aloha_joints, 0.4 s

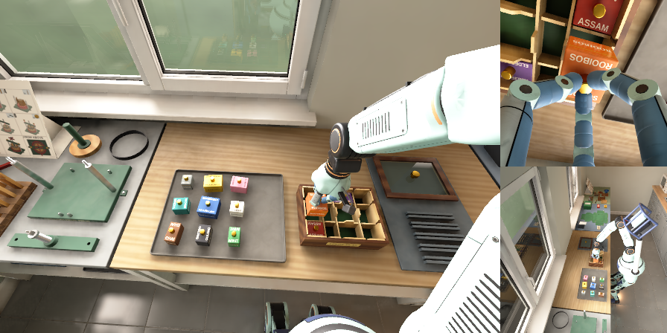R joints -3 11 128 -1 34 -71, 350 22 136, -1 0 -100, 26 97 0, 8, tips 0 -10 145, 11 6 146, -11 6 146. Torso joints 270. Base. Head 3 54. Camera 45 214 709, 58 3 -81, 5 -100 0
[-0.059, 0.191, 2.229, -0.013, 0.585, -1.242, 0.06, 0.000, -0.010, 0.145, 0.011, 0.006, 0.146, -0.011, 0.006, 0.146, 0.270, 0.000, 0.000, 0.000, 0.051, 0.948]

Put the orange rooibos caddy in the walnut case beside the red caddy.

[-0.052, 0.250, 2.245, 0.005, 0.510, -1.272, 0.16, 0.000, 0.014, 0.129, -0.020, -0.010, 0.120, 0.019, -0.011, 0.121, 0.270, 0.000, 0.000, 0.000, 0.051, 0.948]
